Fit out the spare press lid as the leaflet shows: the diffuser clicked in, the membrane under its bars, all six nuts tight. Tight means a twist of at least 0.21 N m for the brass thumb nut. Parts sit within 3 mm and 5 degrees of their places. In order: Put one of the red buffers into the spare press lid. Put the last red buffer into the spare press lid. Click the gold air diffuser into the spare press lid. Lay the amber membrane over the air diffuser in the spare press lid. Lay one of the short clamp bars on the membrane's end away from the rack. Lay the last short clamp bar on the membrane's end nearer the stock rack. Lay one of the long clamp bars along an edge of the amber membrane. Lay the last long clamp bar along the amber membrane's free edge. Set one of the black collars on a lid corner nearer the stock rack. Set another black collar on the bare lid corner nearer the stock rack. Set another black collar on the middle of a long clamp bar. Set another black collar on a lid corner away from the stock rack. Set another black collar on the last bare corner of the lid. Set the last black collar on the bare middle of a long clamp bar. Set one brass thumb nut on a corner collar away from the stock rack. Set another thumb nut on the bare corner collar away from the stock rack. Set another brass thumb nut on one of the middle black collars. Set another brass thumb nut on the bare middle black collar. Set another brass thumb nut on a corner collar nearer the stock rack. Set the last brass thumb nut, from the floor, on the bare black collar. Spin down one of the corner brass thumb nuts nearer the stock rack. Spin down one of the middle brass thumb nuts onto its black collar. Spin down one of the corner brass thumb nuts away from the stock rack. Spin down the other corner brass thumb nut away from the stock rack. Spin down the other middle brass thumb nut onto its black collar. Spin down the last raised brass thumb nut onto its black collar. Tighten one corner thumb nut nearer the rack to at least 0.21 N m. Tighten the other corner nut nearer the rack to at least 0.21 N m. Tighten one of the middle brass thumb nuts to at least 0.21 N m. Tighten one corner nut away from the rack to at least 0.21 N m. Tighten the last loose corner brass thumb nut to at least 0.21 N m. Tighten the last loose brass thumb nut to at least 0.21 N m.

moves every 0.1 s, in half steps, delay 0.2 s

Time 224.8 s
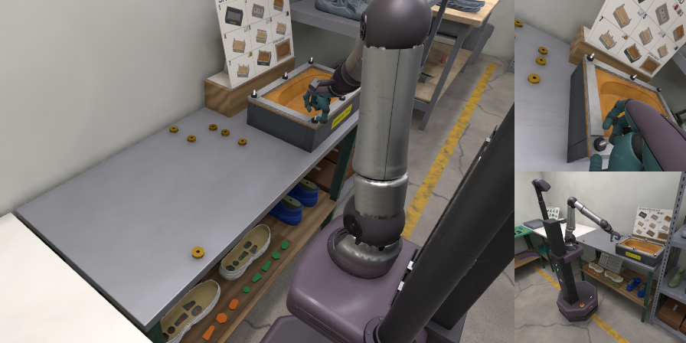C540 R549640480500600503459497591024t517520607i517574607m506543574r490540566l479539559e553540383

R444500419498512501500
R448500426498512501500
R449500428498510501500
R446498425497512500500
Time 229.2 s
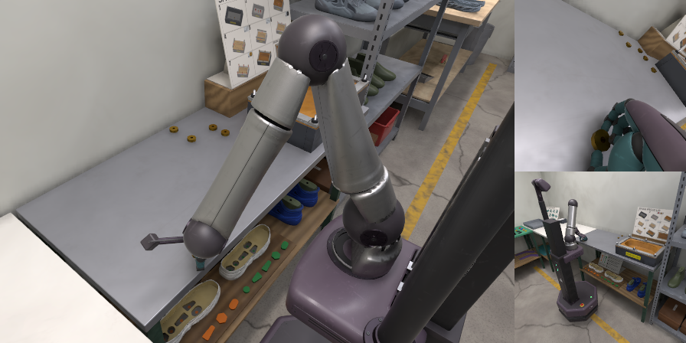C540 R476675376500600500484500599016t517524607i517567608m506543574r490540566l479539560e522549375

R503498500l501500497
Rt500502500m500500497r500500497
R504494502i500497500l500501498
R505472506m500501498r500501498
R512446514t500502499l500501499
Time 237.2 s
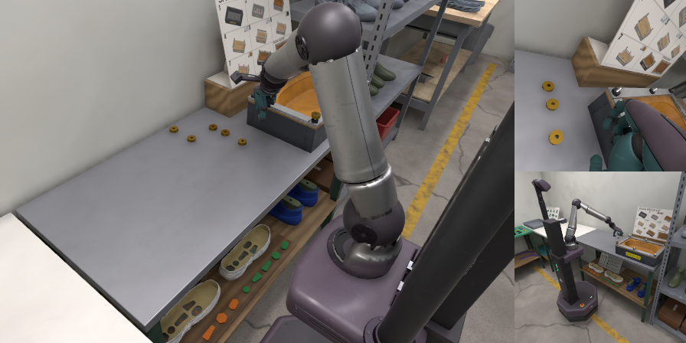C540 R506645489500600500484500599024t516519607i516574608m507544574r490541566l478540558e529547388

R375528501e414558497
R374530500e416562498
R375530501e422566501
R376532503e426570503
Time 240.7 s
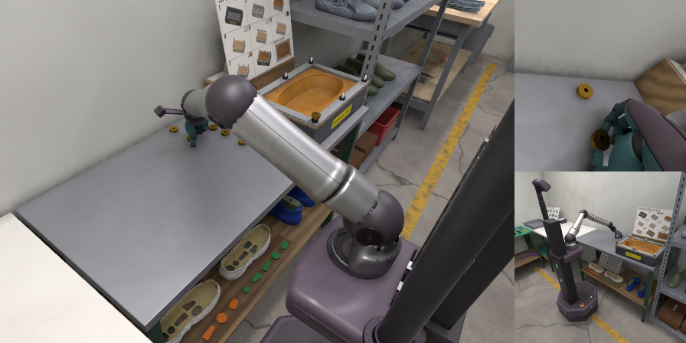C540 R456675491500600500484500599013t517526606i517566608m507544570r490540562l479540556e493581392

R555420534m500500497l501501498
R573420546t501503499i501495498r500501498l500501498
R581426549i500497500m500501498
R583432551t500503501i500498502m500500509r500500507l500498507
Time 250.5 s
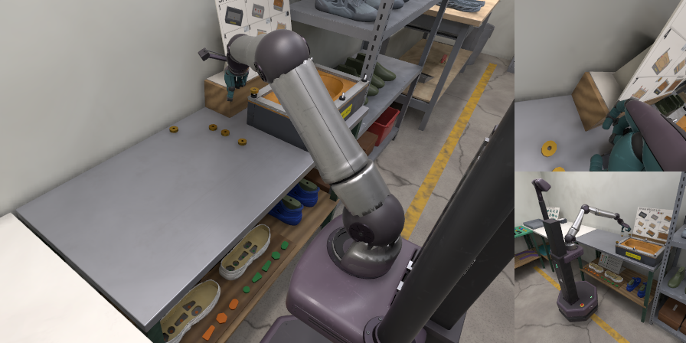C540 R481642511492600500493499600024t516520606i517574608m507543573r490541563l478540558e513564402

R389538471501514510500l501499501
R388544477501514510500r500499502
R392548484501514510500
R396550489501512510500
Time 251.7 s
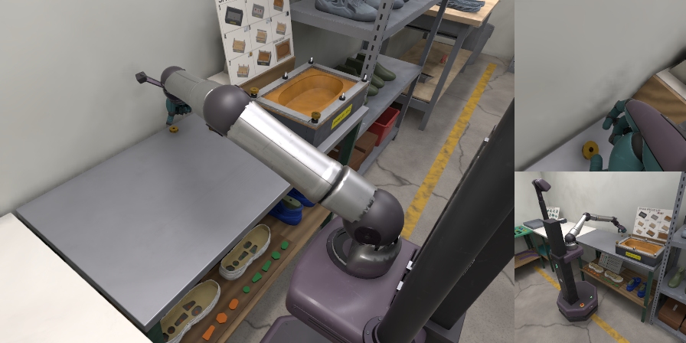C540 R437661503479598503510500599024t516520606i516574608m507543574r491540566l479539560e491589398

hold
hold
R504498502
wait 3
R503518500
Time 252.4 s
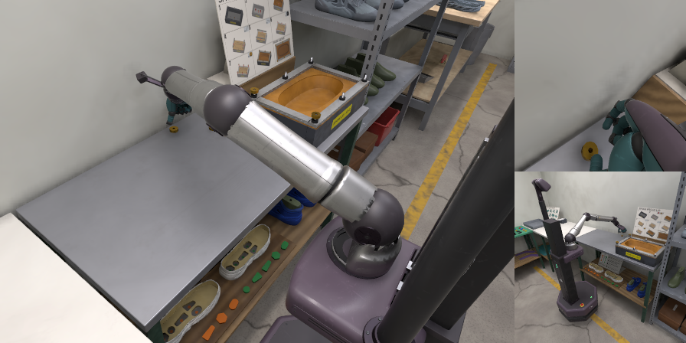C540 R438661503479598503510500599024t516520606i516574608m507543574r491540566l479539560e491589399

R503538500e488526502
R504556499
R502558499t501504500i501495500
R503552500
R503540500i501495500
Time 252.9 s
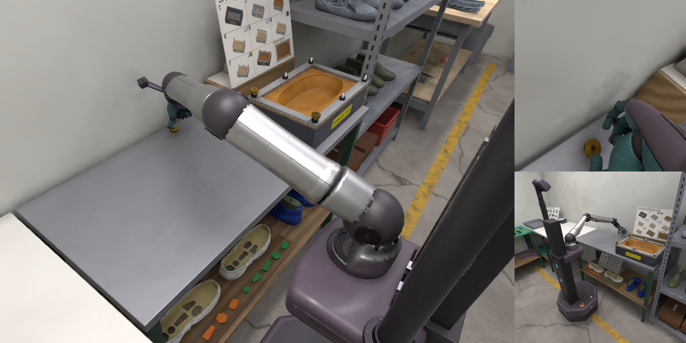C540 R438667503479598502510500599024t516520606i516574608m507543574r491540566l479539560e489592399

R503524500t500503500i500495500
Ri500495500
Rt500502500i500495500
Rt500499500i500499500r499500499
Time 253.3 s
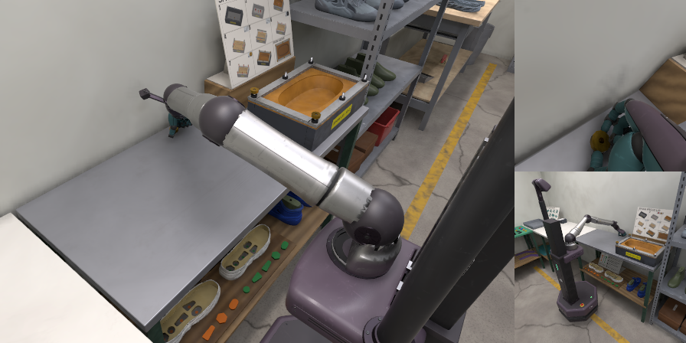C540 R438675503479598503510500599016t517524606i517567608m507543574r491540566l479539560e488596399

Rt500502499i500498498m500500497r500500497l500500498
Rr500500497
Rt501504499i501496499m500500497r500500497l501500497
R504494499m500500497r500500497
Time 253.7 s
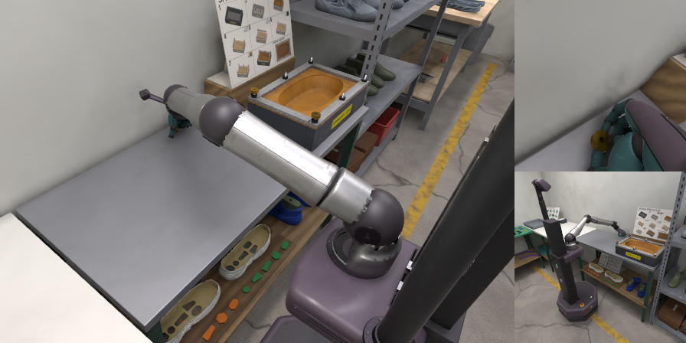C540 R438675503479598503510500599015t517525606i517566608m507543573r490540565l479539559e488596399

R516470497m500500497r500500497l501500498
R532444494t500502499m500500497r500500497l500500498
R563426496i500495498m500500497l500500498
R593426502
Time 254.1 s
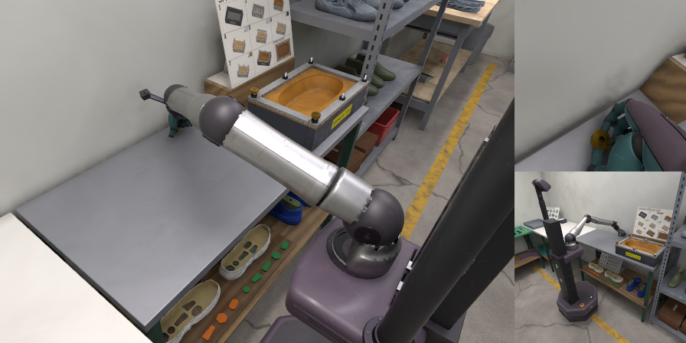C540 R439674503479598503510500599013t518527606i518566608m507544569r490540561l479539556e488595399

R614432508m500501498r500501499l500501498
R623436508
R624438510
R626438509t499501499i501495498r499501499l500501499
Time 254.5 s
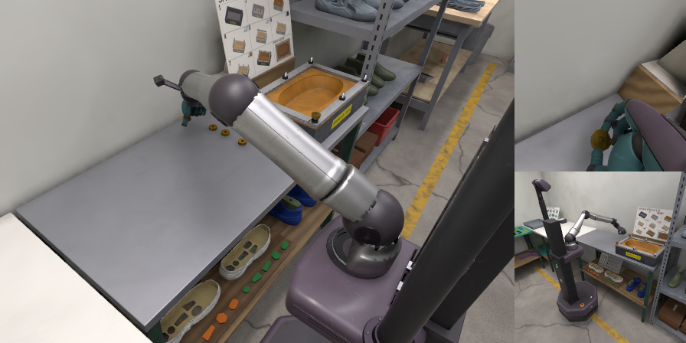C540 R452661503479598503510499599013t518527606i517566608m507544565r491540559l479539554e495581397

R627438510
R627438510
R624438510r500501499
R624438510
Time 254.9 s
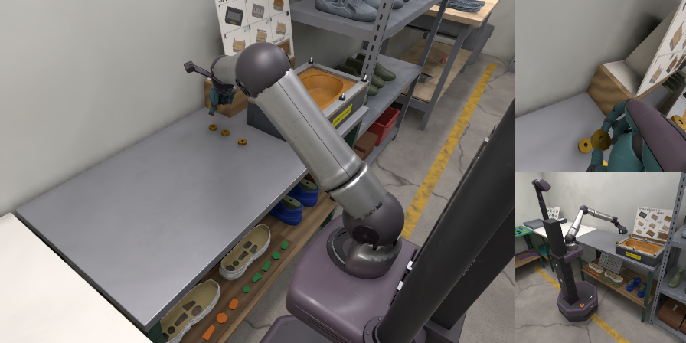C540 R474651505479598503510499599013t517527606i517566608m507545565r490541558l478541552e507566397

R624438510
R627440510
R628448512e569466501
R631458515
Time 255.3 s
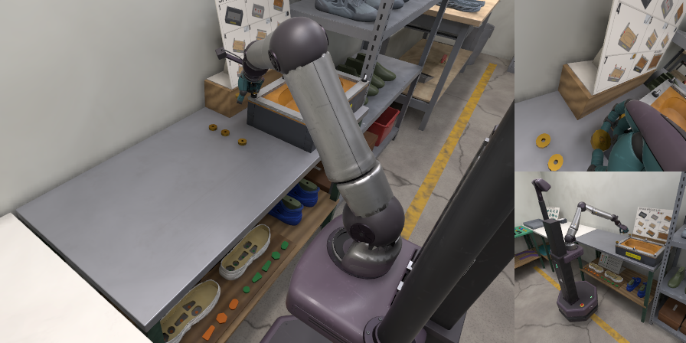C540 R496640507479598503510499599014t517526606i518566608m507545565r490542557l478541552e522555397

R633474518
R636486524
R635494529
R634498533
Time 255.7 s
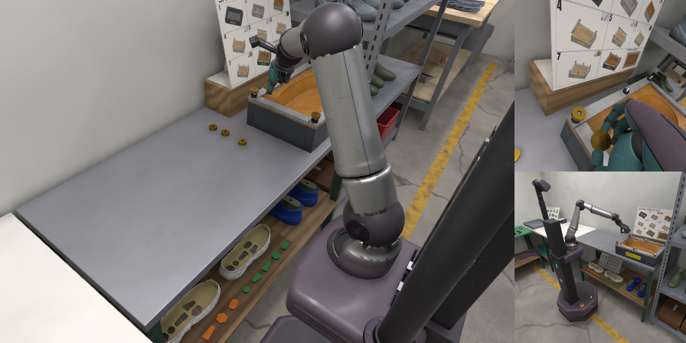C540 R519632509479598503510500599014t517526606i518566608m507545565r490542557l478541552e534550398

R633498536
R633498539
R633498539500500500500
R633498539
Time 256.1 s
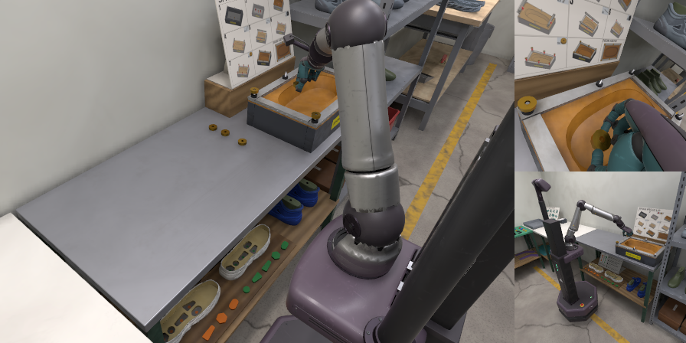C540 R543632515479598502510500599014t517526606i518566608m507545565r490542557l478541552e545549404

R632498537
R628498536
R611502532
R587506525
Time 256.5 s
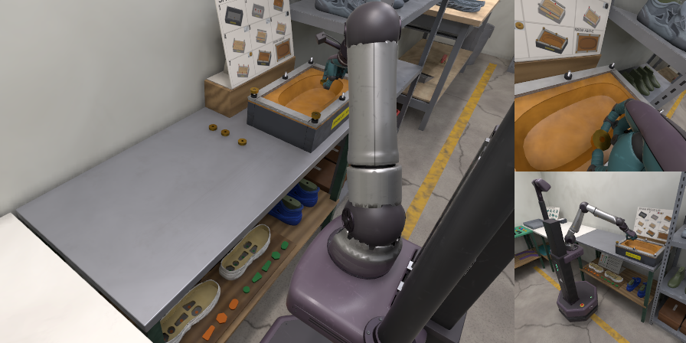C540 R566632522479598502510500600014t517526606i518566608m507545565r490542557l478541552e555552413

R551506514
R522502505
hold
hold
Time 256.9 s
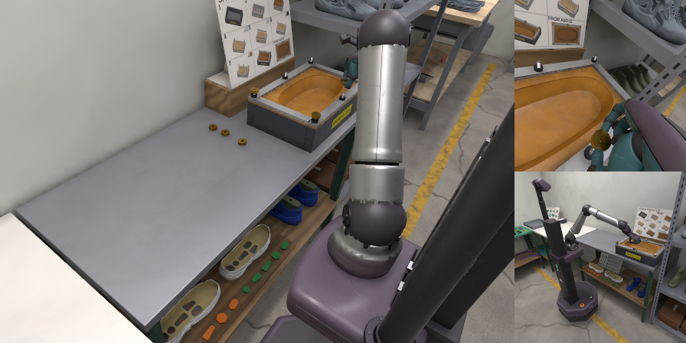C540 R583633528479598502510500600014t517526606i518566608m507545565r490542557l478541552e563557420

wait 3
R499498496
R498498494
hold
hold
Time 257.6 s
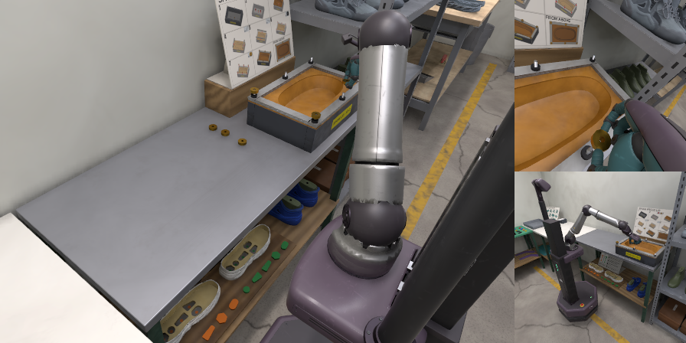C540 R583633528479598502510500599014t517526606i518566608m507545565r490542557l478541552e563557420

hold
R500512497
R500526497
R500536497
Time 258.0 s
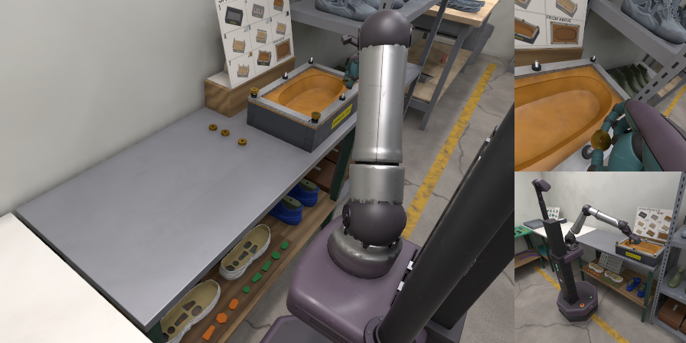C540 R583633527479598502510500599014t517526606i518566608m507545565r490542557l478541552e563557420

R500532497
R500520497
hold
hold
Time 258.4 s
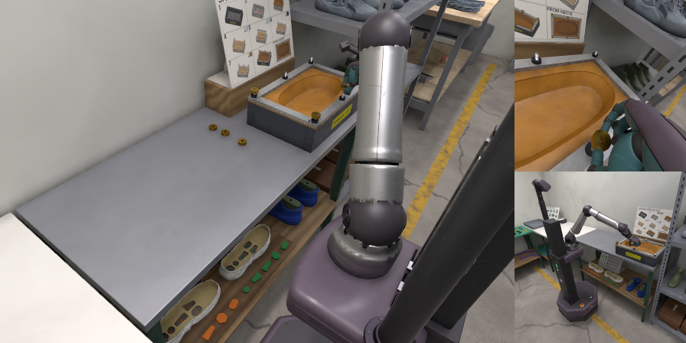C540 R583639527479598502510500599014t517526606i518566608m507545565r490542557l478541552e564558421

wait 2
R502500499
R502504499
R502508499
R502510499e495504507
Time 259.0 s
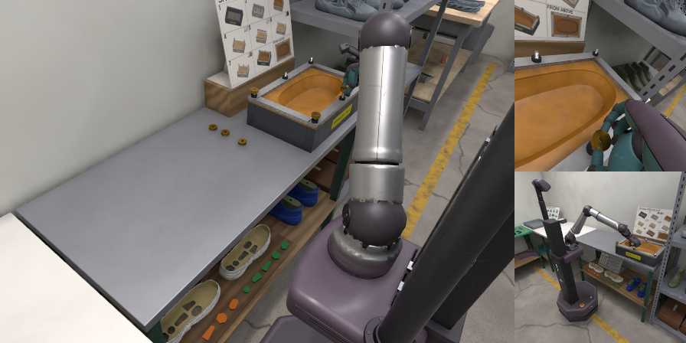C540 R583640527479598502510500599014t517526606i518566608m507545565r490542557l478541552e564558422

R500510497
R500512497
R500512497
R500512497
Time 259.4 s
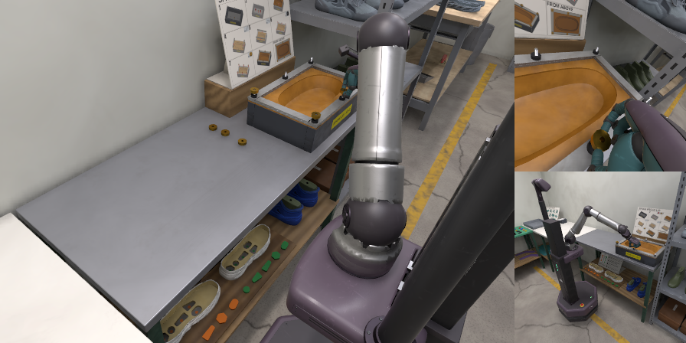C540 R583642528479598502510500599014t517526606i518566608m507545565r490542557l478541552e564559423

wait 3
Rt500501500i500498499
R499498498t500500501i500499500
Rt500498500i500502500
R499494498t500499500i500501500
R486478496500498500500t500497499i500502500
R467460492500496497500t499495500i499505500
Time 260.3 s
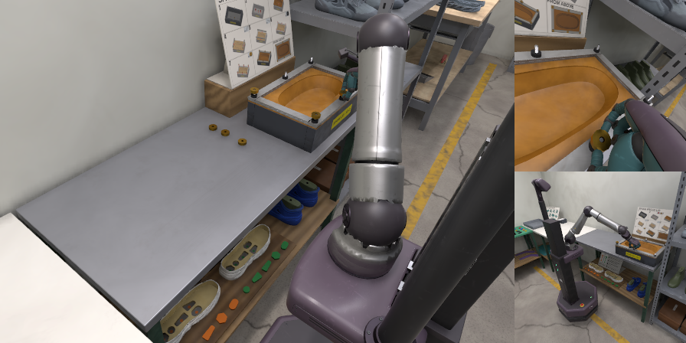C540 R583644527479598502510500599015t517525607i517566608m507545565r490542557l478541552e564559423

R431458487500492494500t499494500i499507500m500499504r500500502l500500503
R401466482501490492500t499497500m500500506r500499506l500499503
R382476479499488490500m500500506
R376480477499488490500t500501500m500500505l501498503
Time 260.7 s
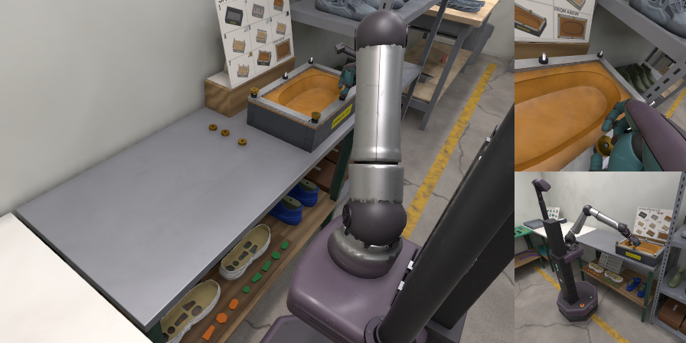C540 R578639527480598502508500600023t516520606i517571608m507544566r490542558l478541553e561557420

R374482476499488490500r500500502l501499503
R374484476499488490500r500500502l501499503
R373488477501488489500m499500501r500500502l500500502
R373492477501486489500
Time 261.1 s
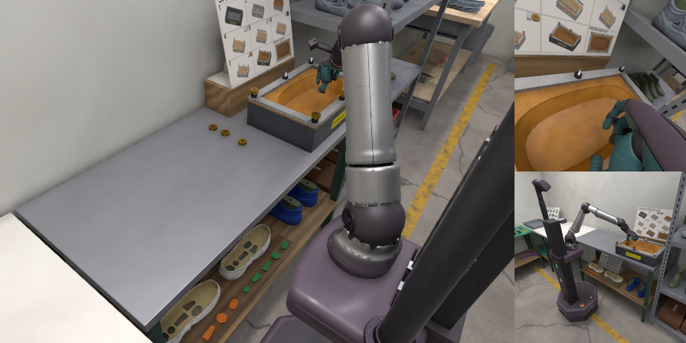C540 R557635523486599500501500600024t516520606i516574608m507544573r490541564l479539557e551553414

R373496477501486489500m500500501l500500501
R374498476501488492500
R374498476501490492500r500499501
R373500477501490492500
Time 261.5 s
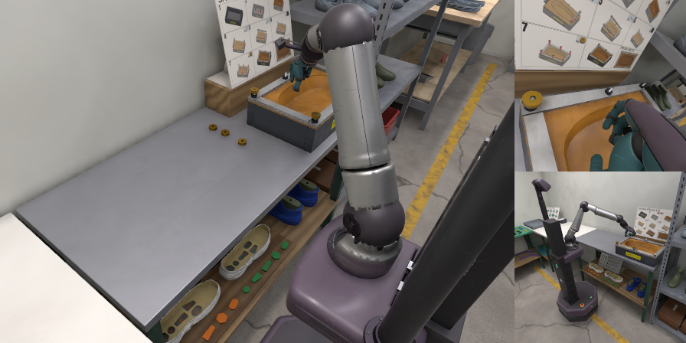C540 R534634520493600500493500600024t516520606i516574608m506544574r490541565l479539559e540553409

R376510477501490492500
R377522479500492494500e430528486
R384540478e430536492
R388554480
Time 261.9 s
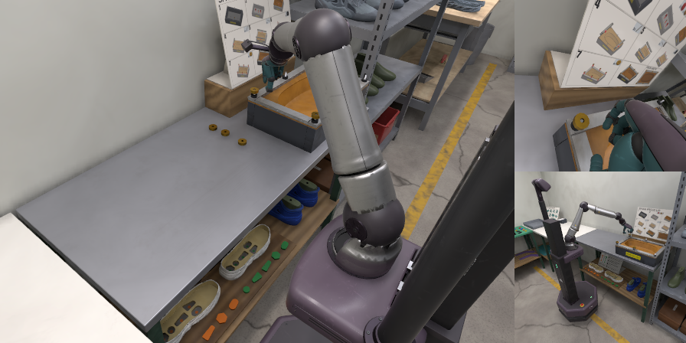C540 R512635516498600500486500599024t516520606i516574608m506544574r490540566l479539559e529555405

R394564480500498500500
R397568480
R398568482
R404568482
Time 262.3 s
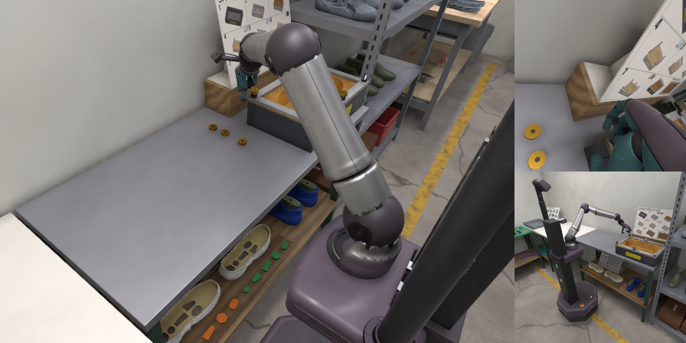C540 R491643513500600500484500599024t516520606i516574608m506544574r490540566l479539559e517562404

R425566485
R450562490
R476542494
hold
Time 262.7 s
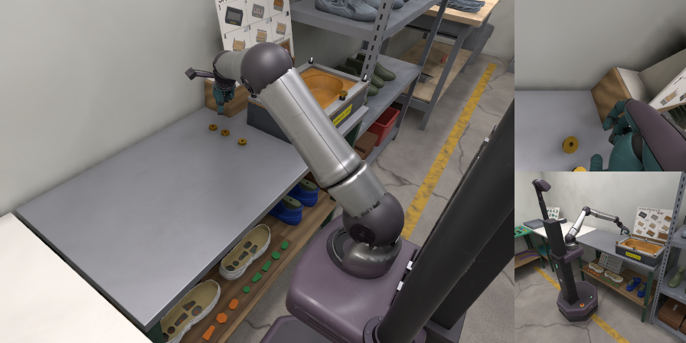C540 R474656510500600500484500599024t516520606i516574608m506544574r490540566l479539559e507571404

hold
hold
hold
hold
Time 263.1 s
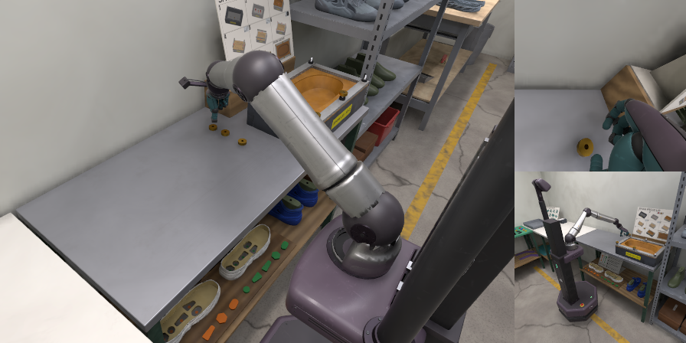C540 R471661509500600500484500599024t516520606i516574608m506544574r490540566l479539559e504574405

R504498502
hold
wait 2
R503518500
R503538500
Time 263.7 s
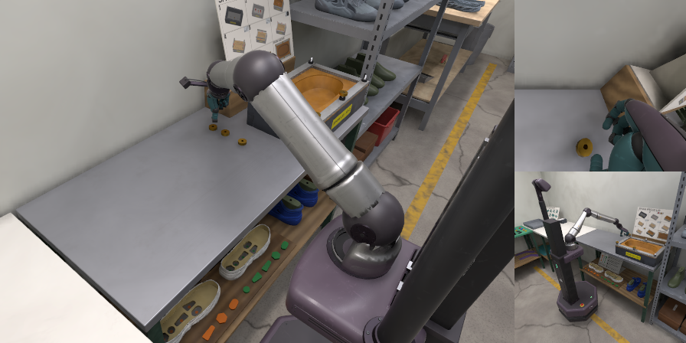C540 R471661509500600500484500599024t516520606i516574608m506544574r490540566l479539559e504574405

R503556500
R501560502t501504500i501495500
R503554500
R503542500t501504500i501495500
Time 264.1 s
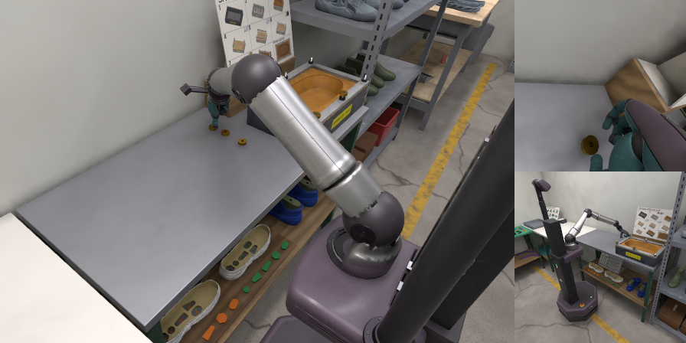C540 R471668509500600500484500599024t516520606i516574608m506544574r490540566l479539559e503577407

R503524500t500503500i500495500
Rt500501500i500495500
Rt500497500i499500500
Rt500500499i500499499m500500499r500500499
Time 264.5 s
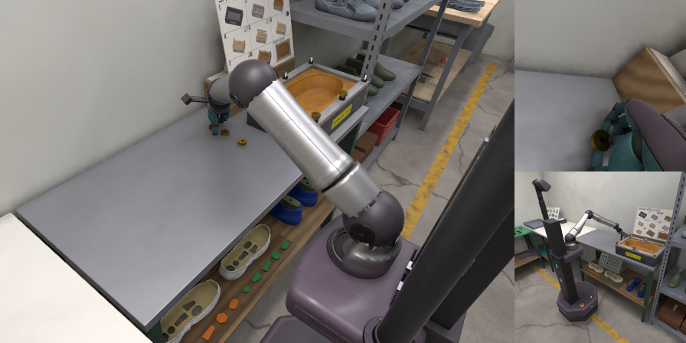C540 R471675510500600500484500599016t517525606i517567608m506544574r490540566l479539559e502580409

Rt500502499i500498498m500500497r500500497l501501498
R502498499t500504500i500496499l501500497
Rt500502500i500497500m500500497r500500497l501500497
R502492499t500502500m500500497r500500497l500500498
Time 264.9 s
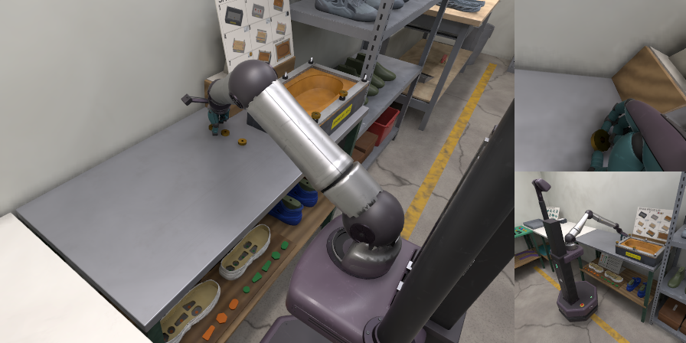C540 R471675510500600500484500599015t517525606i517566607m506544572r490540565l479539558e502580409

R500470497t501503499i501496499m500500497r500500497l500501498
R502440496m500500497
R504408489i501495498m500500497r500501498l500501498
R506386482
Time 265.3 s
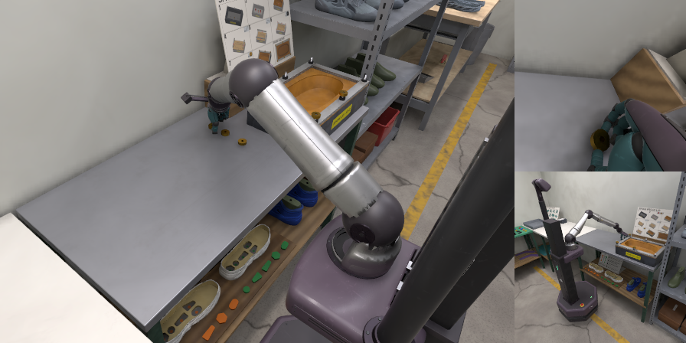C540 R471672510500600500484500599014t517526606i518566608m506544569r490540561l479540555e502580408

R506376476t499502499l500501499
R506372474m500500499r500501499
R506374474e521452453
R505378472t500502499m500501499r500501498l500500499
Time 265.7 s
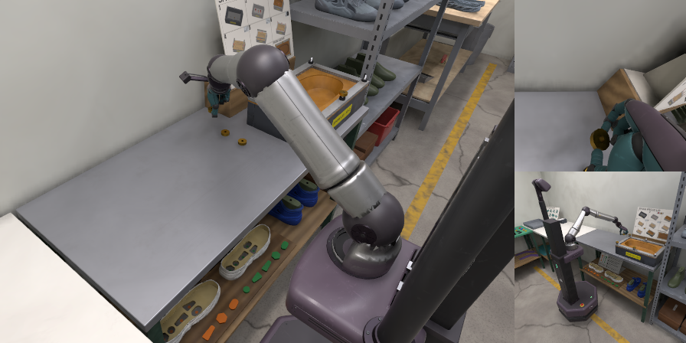C540 R472653507500600500484500599013t517526606i518566608m506544566r490541559l479541553e506571402

R506394474
R506414479
R505448488
R503476495
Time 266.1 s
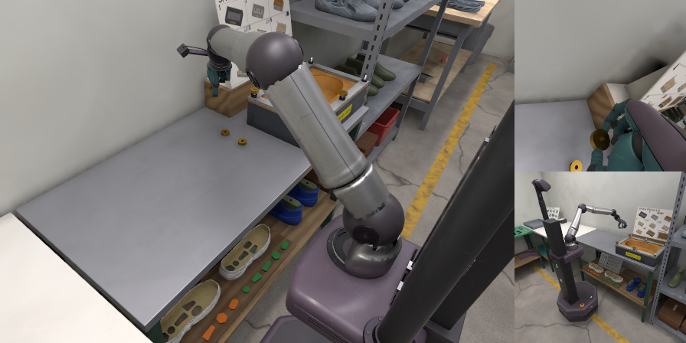C540 R473633502500600500484500599014t517527607i518566608m506545565r490542558l478541552e510562395

hold
hold
hold
B499496500
B498489500
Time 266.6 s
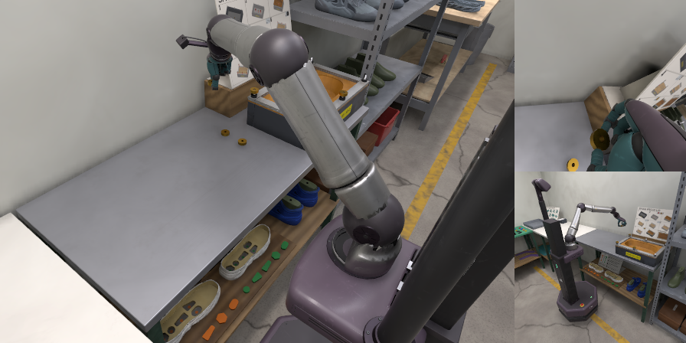C540 R473628501500600500484500599014t517527607i518566608m506545565r490542557l478541552e512560393

B498480500
B497473500
B495466500
B494459499
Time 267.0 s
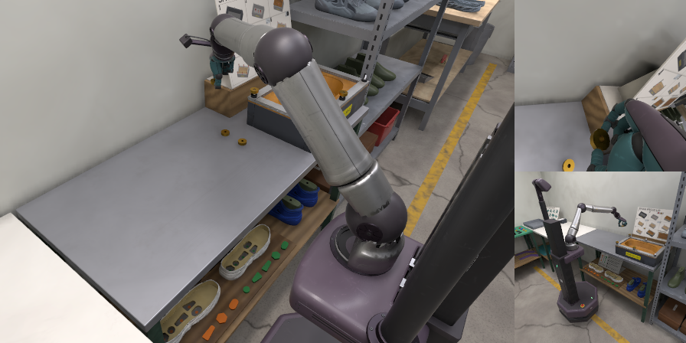C540 R476628504500600500484500599014t517527607i518566608m506545565r490542557l478541552e515560396

B493452499
B493447499
R503498500 B492442500
B492438500
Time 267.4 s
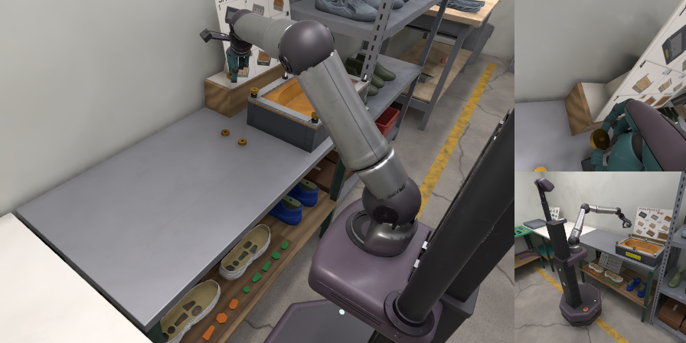C540 R488628517500600500484500599014t517527607i518566608m506545565r490542557l478541552e527560409

B491435500
B490433499
B490431499
B490431499
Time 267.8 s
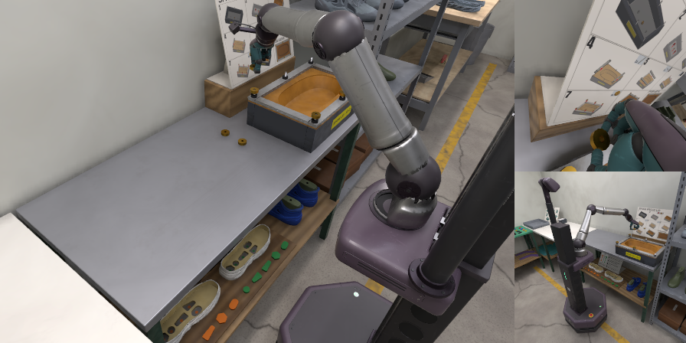C540 R507628537500600500484500599014t517527607i518566608m506545565r490542557l478541552e546560429

B491431499
B491432500
B491434500
B491437499
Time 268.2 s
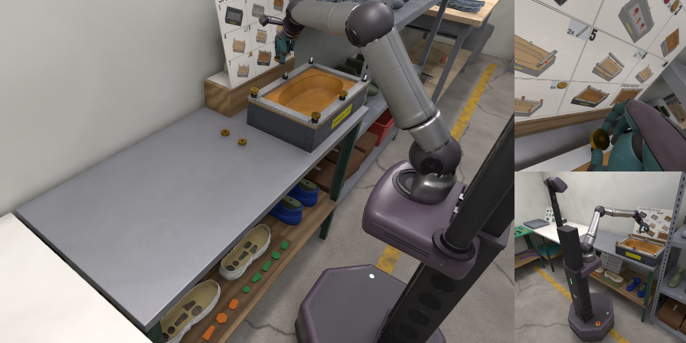C540 R529628559500600500484500599014t517527607i518566608m506545565r490542557l478541552e567560451

B492441499
B493446500
B493452500
B494458499
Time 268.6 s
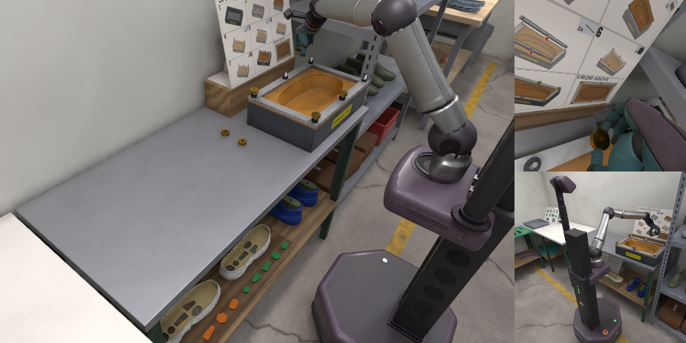C540 R549628580500600500484500599014t517527607i518566608m506545565r490542557l478541552e587560472

B495464499
B496471500
B497479500
B498487500
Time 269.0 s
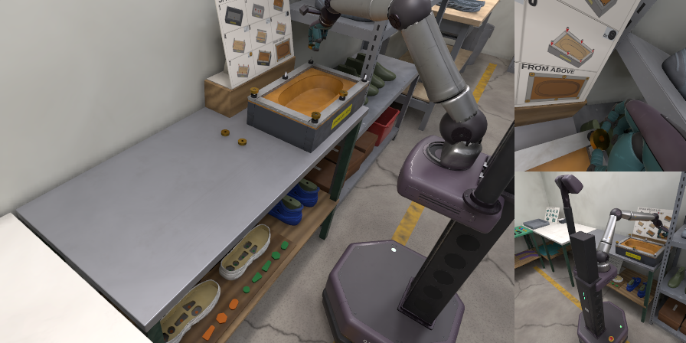C540 R563628594500600500485500599014t517527607i518566608m506545565r490542557l478541552e600560486

B499494500
hold
hold
hold
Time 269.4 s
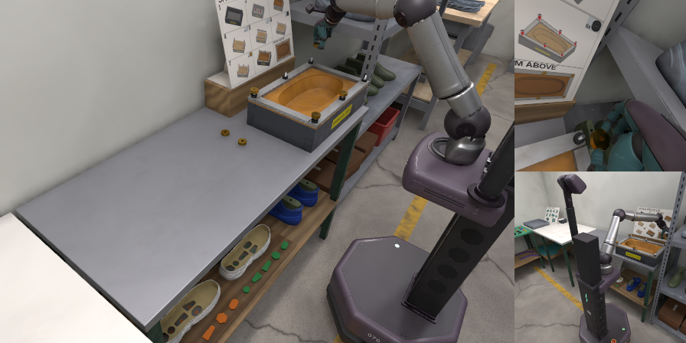C540 R567628599500600500485500599014t517527607i518566608m506545565r490542557l478541552e605560490

hold
R488506505
R477514509500498500500
R469524510t499502498m500500499r499501500
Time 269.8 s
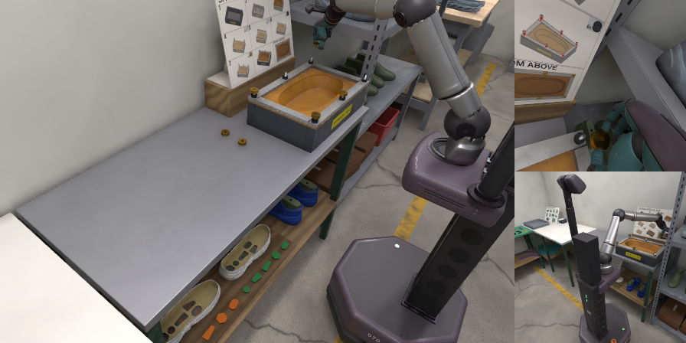C540 R567628599500600500485500599014t517527607i518566608m506545565r490542557l478541552e605560490

R474528509500498500500
R484520506
hold
hold
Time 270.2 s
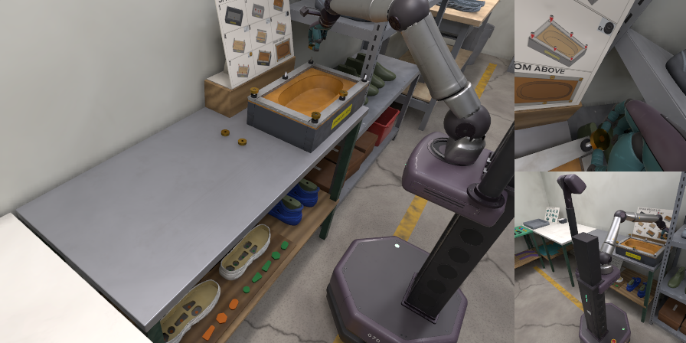C540 R562632600500600500484500599013t517527606i518566608m506545564r490542558l478541552e602563493

hold
R504514505
R506528508
R506536508
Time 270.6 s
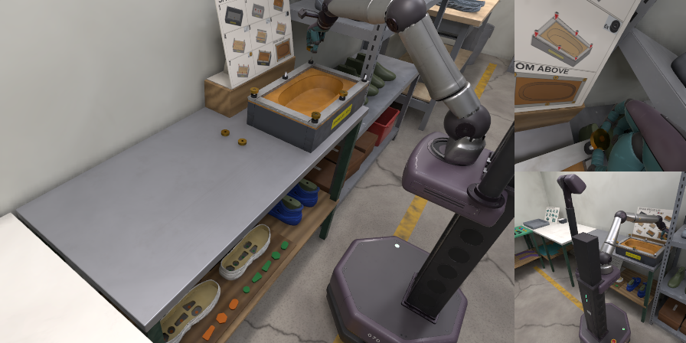C540 R561633601500600500483500599013t517527606i518566608m506545564r490543558l478541552e602564494

R505532503
R504522499
R504510499
hold
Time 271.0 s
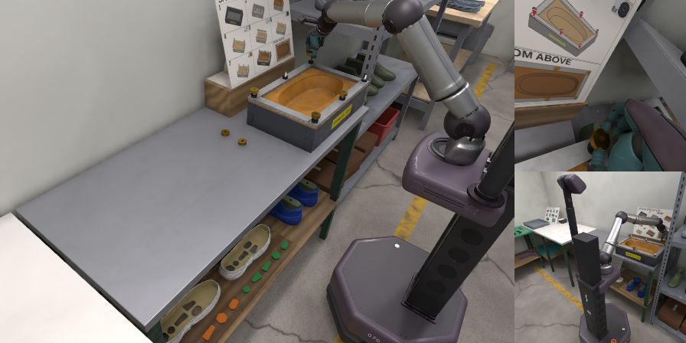C540 R562639602500600500483500599013t517527606i518566608m506545564r490543558l478541552e601566495

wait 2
R503500500
R501504502
R501508502
R503510500
R502510499
